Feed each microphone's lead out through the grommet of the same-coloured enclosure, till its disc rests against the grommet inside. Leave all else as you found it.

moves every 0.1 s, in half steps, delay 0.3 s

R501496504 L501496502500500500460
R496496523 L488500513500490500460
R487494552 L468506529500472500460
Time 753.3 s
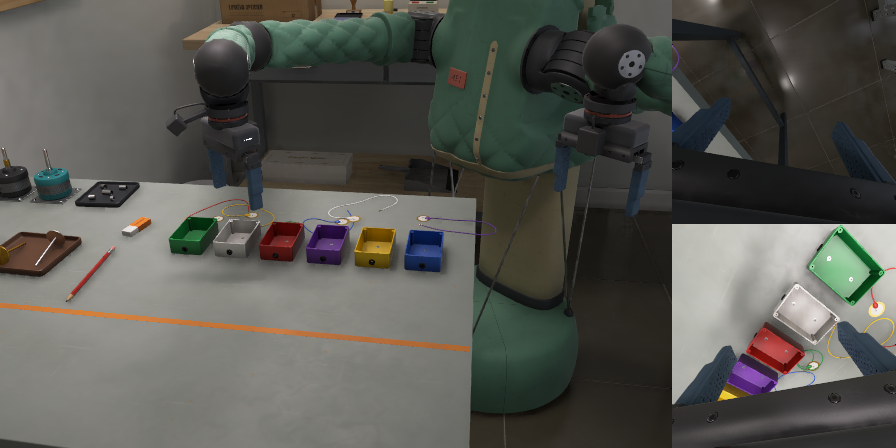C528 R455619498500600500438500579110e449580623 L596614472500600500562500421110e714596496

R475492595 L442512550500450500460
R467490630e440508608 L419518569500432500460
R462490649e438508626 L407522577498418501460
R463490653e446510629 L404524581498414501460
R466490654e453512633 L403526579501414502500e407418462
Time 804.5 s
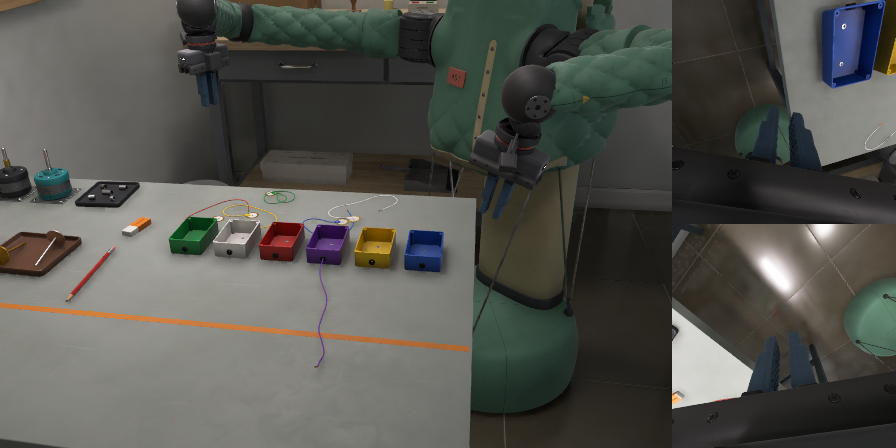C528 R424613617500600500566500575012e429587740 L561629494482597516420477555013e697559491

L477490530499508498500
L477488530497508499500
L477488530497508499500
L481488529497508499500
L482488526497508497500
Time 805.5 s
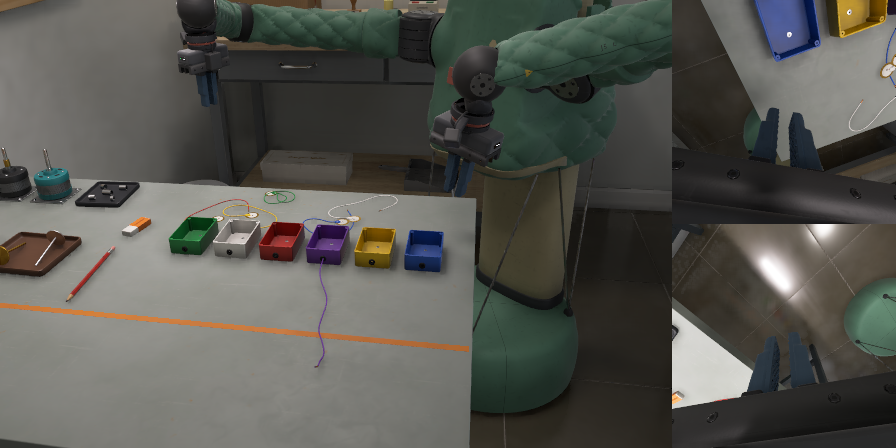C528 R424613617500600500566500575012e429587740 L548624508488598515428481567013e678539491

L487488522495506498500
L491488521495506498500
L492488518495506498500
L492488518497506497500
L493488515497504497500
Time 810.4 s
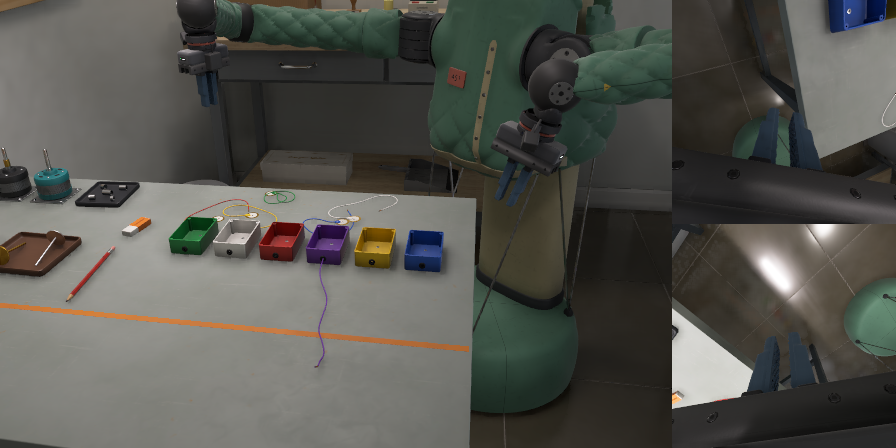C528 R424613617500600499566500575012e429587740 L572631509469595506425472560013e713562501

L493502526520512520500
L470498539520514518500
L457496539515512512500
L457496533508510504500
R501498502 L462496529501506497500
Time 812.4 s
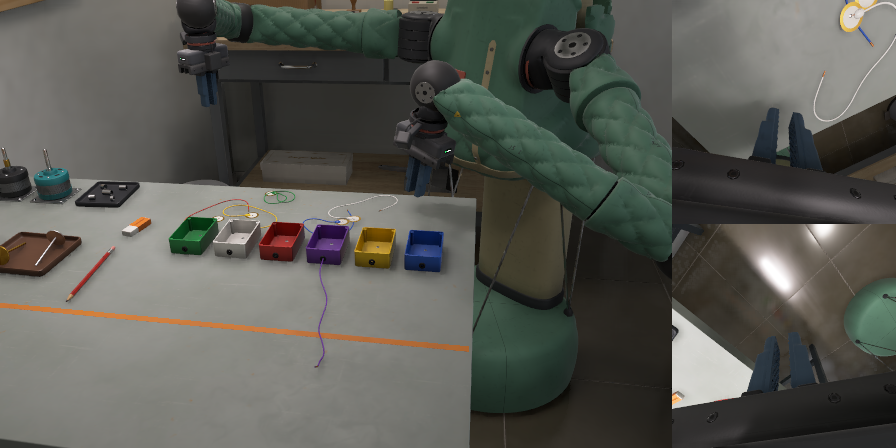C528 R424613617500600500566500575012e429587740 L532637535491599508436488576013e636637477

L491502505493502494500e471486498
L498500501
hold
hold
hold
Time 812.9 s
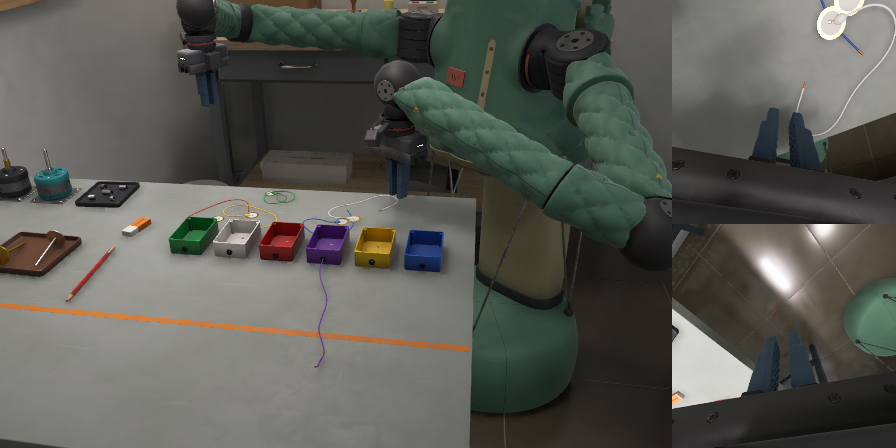C528 R424613617500600499566500575012e429587740 L527640538501600499437501577013e625630475

Le503488497
Le509462490
Le512448487
Le509450490
Le511450489
Le508450493
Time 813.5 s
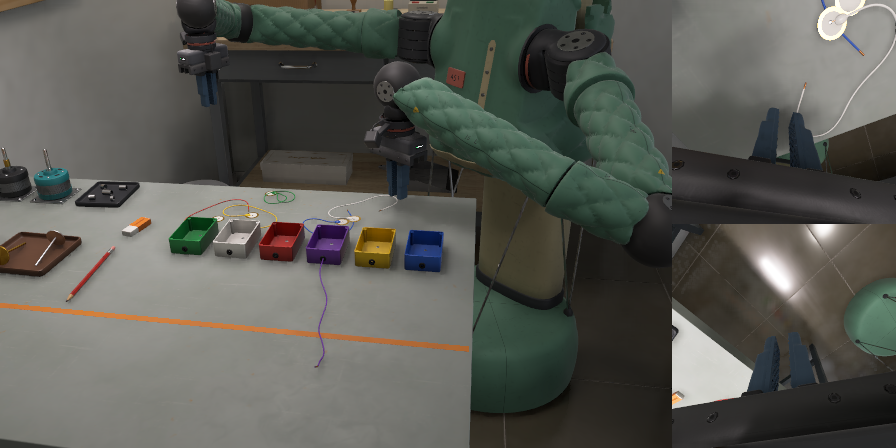C528 R424613617500600499566500575012e429587740 L527640538501600499437501577013e626626474

Le508452493
L501496502e504450494
Le506450493
Le503450497
Le505456496
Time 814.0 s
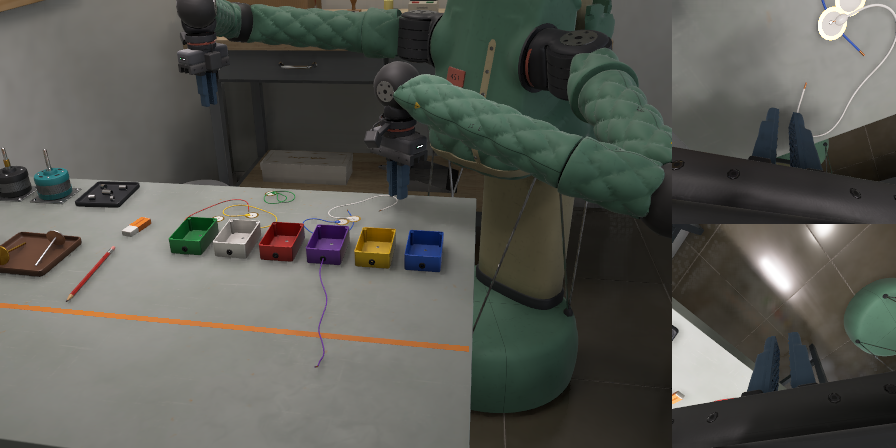C528 R424613617500600499566500575012e429587740 L527640538500600499437501577013e629612471

Re497504491 Le501452497
Re497506491 Le502454499
Re497498493 Le502448499
Le501454502
Re497502491 Le501454502
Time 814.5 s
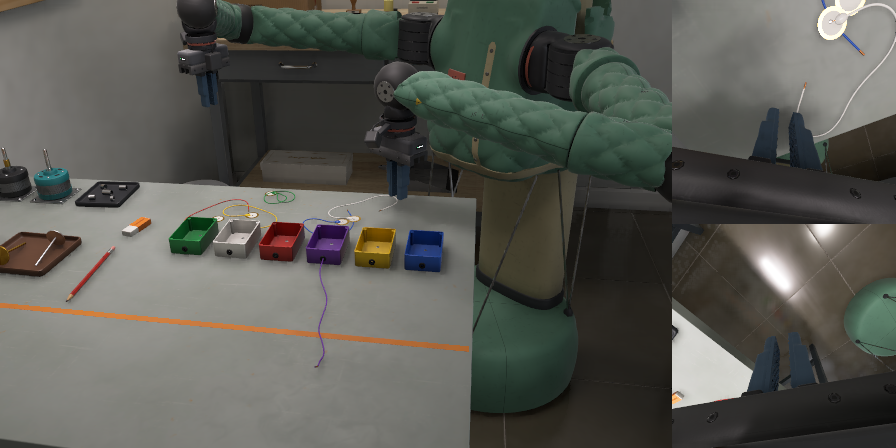C528 R424614617500600499566500575012e429588740 L527640538501600499437501577013e632599470

L502496499e499454503
Le499452503
Le496454506
Le496454506
hold
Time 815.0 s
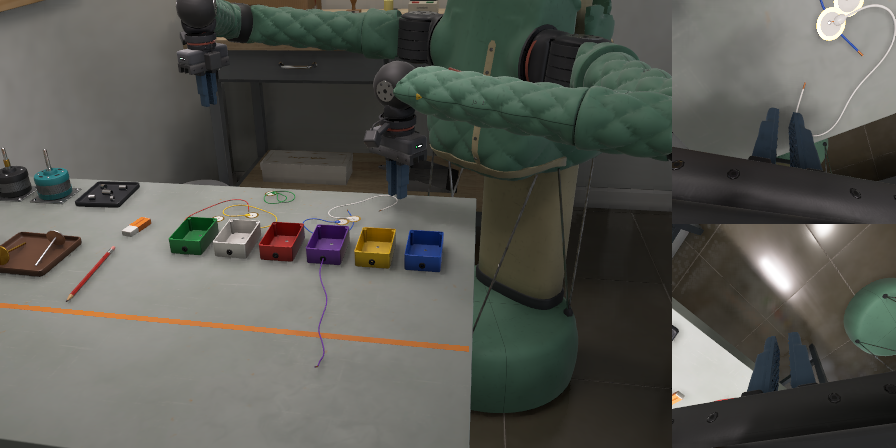C528 R424613617500600499566501575012e429587740 L527639538500600499437501577013e633584471

hold
hold
hold
L488512507
L474526512501502502500
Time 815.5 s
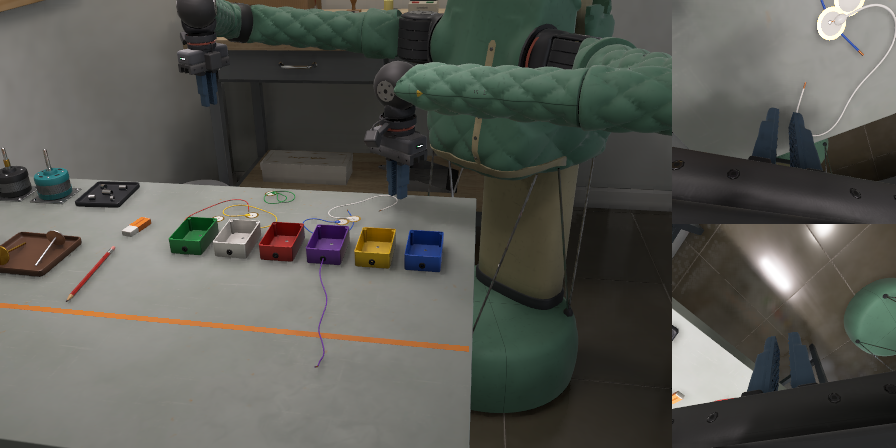C528 R424613617500600499566500575012e429587740 L527640538500600499436501577013e633576472

L478532510
L491528505e482510498
L501516502
L503502501500500500500
hold
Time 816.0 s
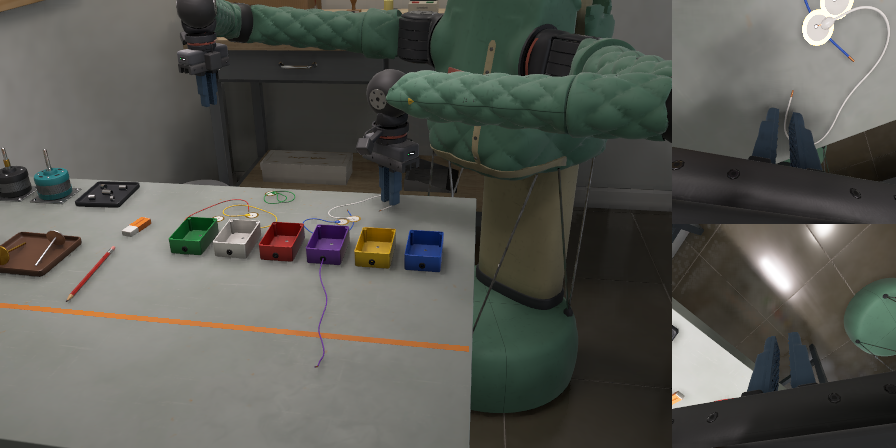C528 R423613617500600499566500575012e429587740 L523645539500600500437500578013e628578471

hold
L503498501500500500487
hold
hold
hold
L502496499
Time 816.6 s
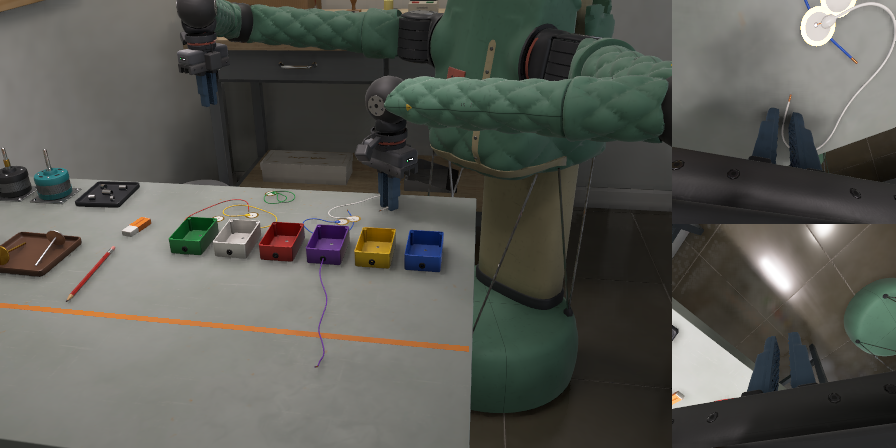C528 R424613617500600499566500575012e429587740 L523647539500600500437500578013e628578471

L502480499
L502464499
L502460499
L503468501
L503482501
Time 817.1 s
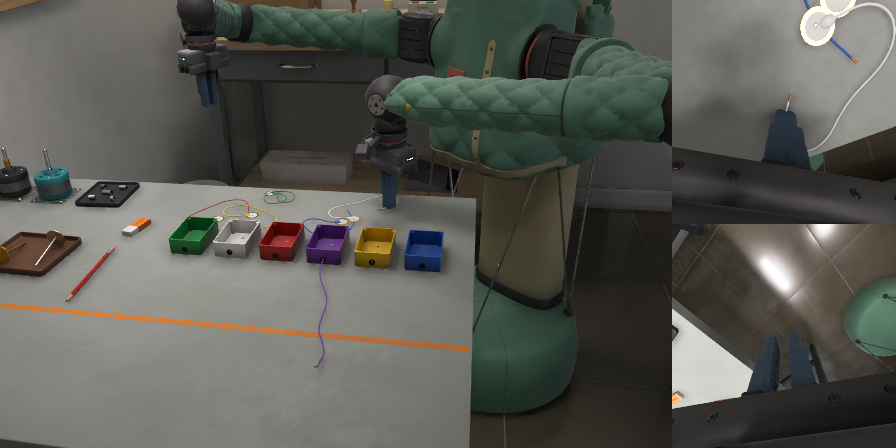C528 R424613617500600499566500575012e429587740 L523644539500600500437500578000e628576472

L502492499
hold
hold
L488482496500494500500
L471464492500488500500
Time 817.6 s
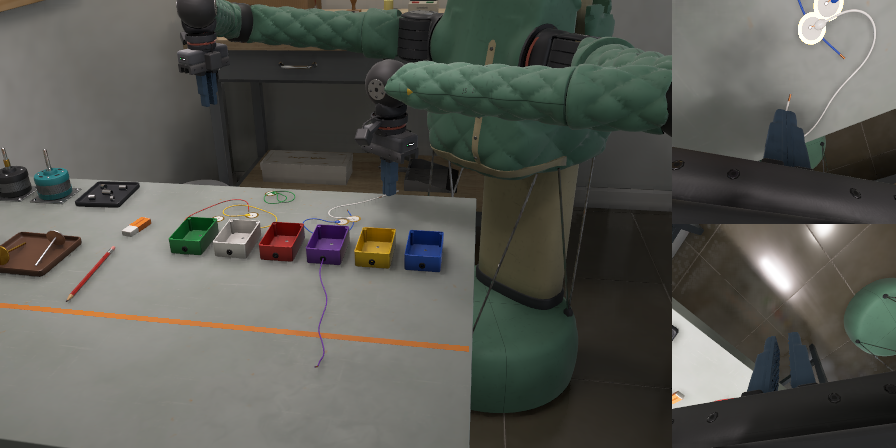C528 R424613617500600499566500575012e429587740 L523639539500600500437500578000e629575472

L444454482500480500500e453478507
L422454474500474500500e438474510
L405466469500470500500e422478514
L398482467500470500500e418492514
L396492466501470502500e414502515
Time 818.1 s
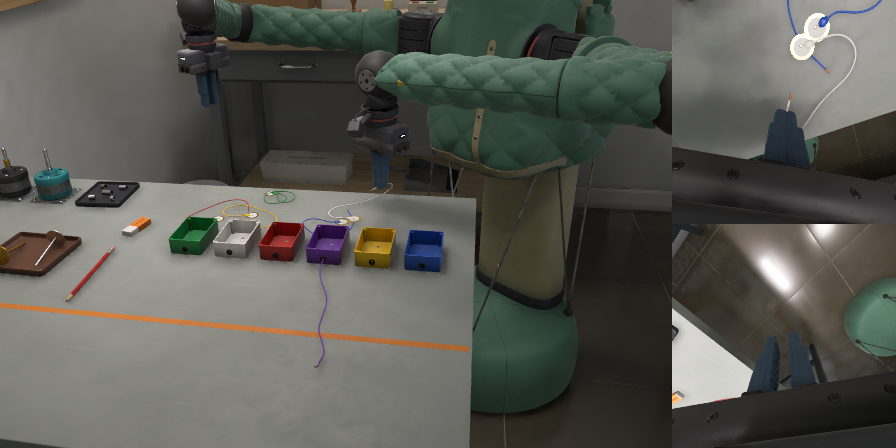C528 R424613617500600499566500575012e429587740 L516633537500600500431500572000e624572473

L397498464499472503500e413504518
L395498464498472501500e410504521
L398498466498472501500e411504525
L393502465499470503500e408508528
L397508464499472503500e411514529
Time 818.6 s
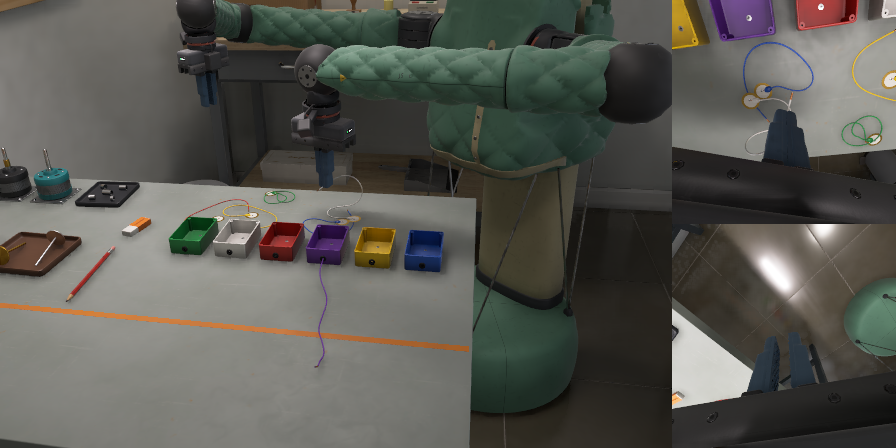C528 R423613617500600499566500575012e429587740 L489629528500600501414500551000e604568476

L402516462499474503500e413518530
L414524457499476503500e421524529
L439530450499484503500e444526521
L467536446
L488538457
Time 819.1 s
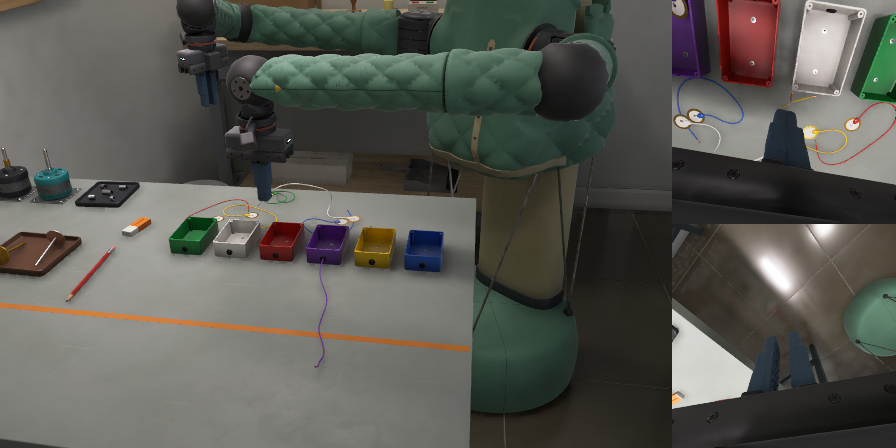C528 R423613617500600499566500575012e429587740 L461631518501600501404500528000e583569483

L498538471
L499532481
L498520484500498500500
L500508489
hold
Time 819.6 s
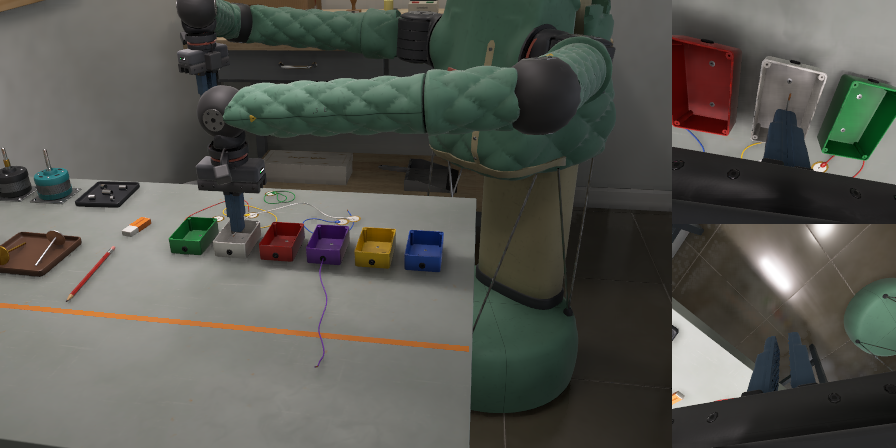C528 R424613617500600499566501575012e429587740 L452641507500600500402500521000e577575485

hold
L503496501
hold
hold
L502498493
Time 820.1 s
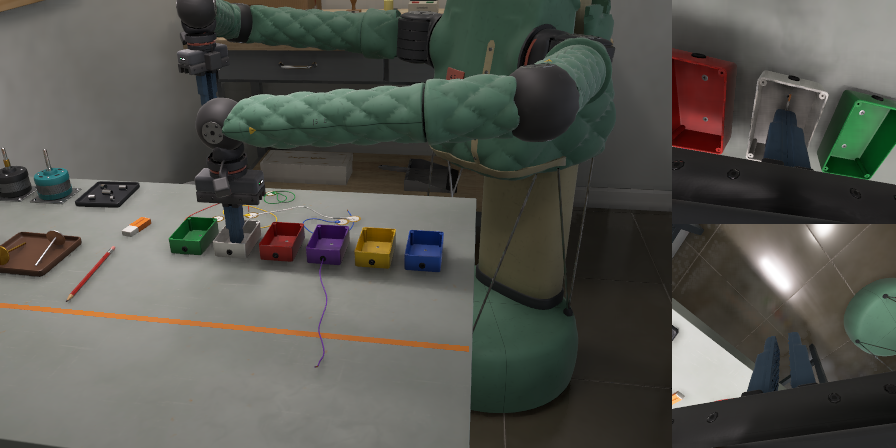C528 R424613617500600499566501575012e429587740 L451644505500600500402500520000e576576485

L502498489
L502498489
L502496493
L502496493
L502496493
hold
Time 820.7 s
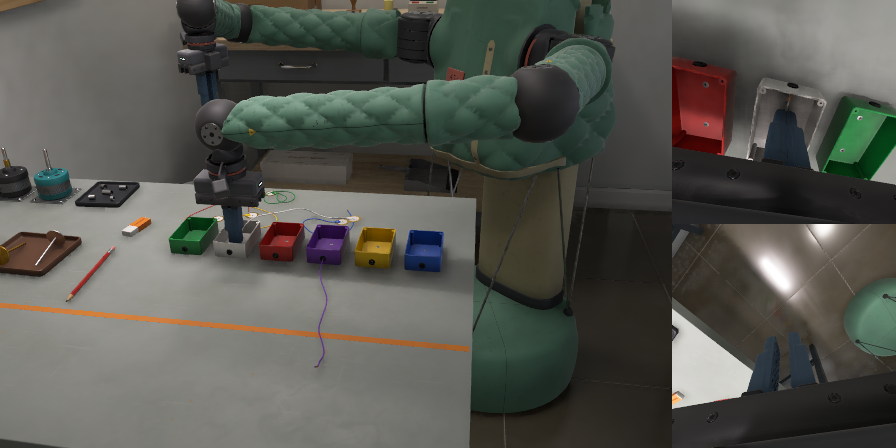C528 R424613617500600499566500575012e429587740 L451644503500600500402500520000e577577484

hold
L502498499
Le488500507
hold
hold
hold
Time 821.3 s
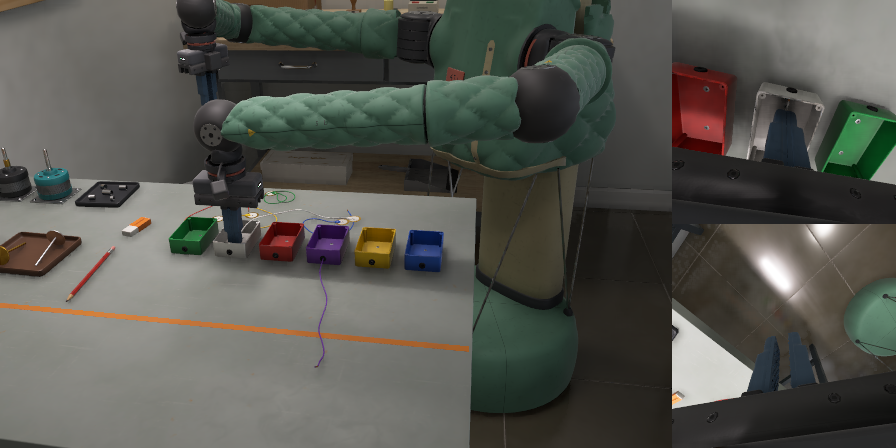C528 R424613617500600499566500575012e429587740 L451644502500600500402500520000e577577484

hold
hold
L501496497
hold
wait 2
L503496497
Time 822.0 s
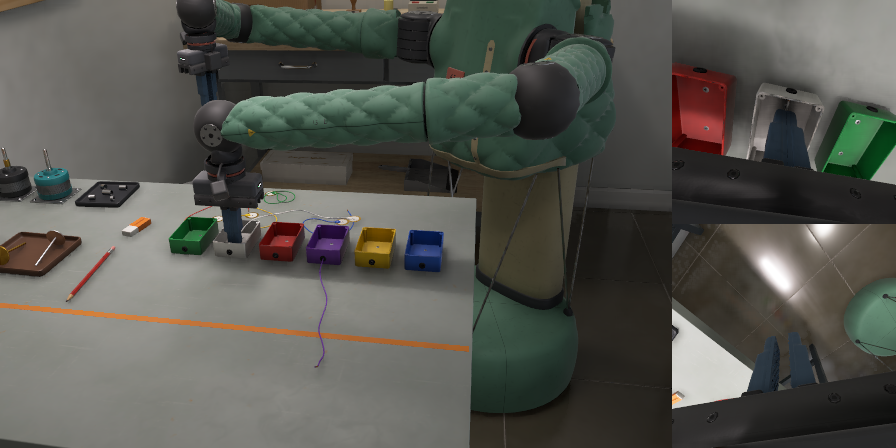C528 R424613617500600499566500575012e429587740 L451644502500600500402500520000e576576485

L501496491498500501500
L500496487
L500496489
L502498489
L500498489
hold
